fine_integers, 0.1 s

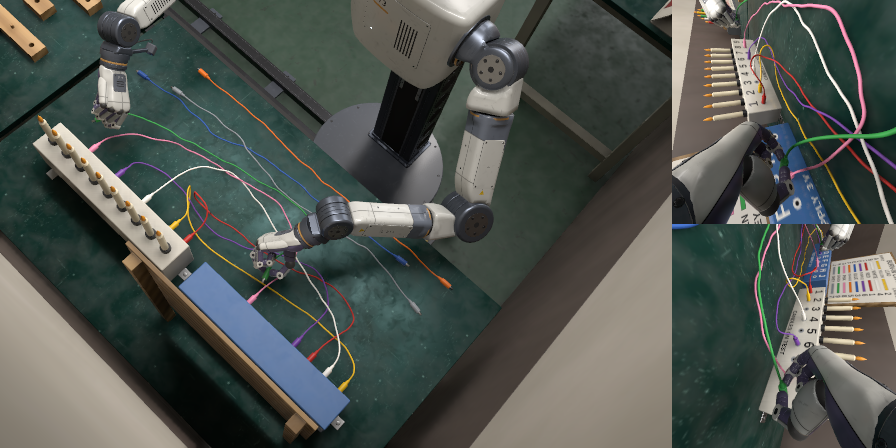R 657 -415 66, 65 -24 -72, 30 95 -5, 2, tips 18 34 107, 18 56 109, 6 45 63, -10 43 56, -22 42 51. L 656 135 69, 70 29 -66, -30 95 10, 1, tips 17 -35 106, 18 -58 108, 7 -45 63, -11 -43 56, -22 -42 51. Base. Camera 933 434 1490, -31 -18 -93, -68 73 9
65672,-41541,6604,3345,23564,-2029,169,1801,3388,10669,1843,5604,10876,630,4511,6273,-1010,4266,5564,-2179,4166,5096,65565,13533,6865,-2992,22811,2706,92,1681,-3537,10606,1826,-5782,10830,666,-4475,6295,-1053,-4317,5601,-2230,-4166,5074,0,0,0

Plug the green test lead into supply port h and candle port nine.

68051,-42283,6236,1562,23420,-1370,60,1901,4088,10269,2043,4804,10476,632,4433,6289,-1010,4366,5564,-2136,4148,5151,67908,10772,6348,-1226,23052,2072,53,1978,-5147,9672,2143,-4357,9983,669,-4453,6333,-1072,-4337,5599,-2160,-4176,5141,-2,0,0
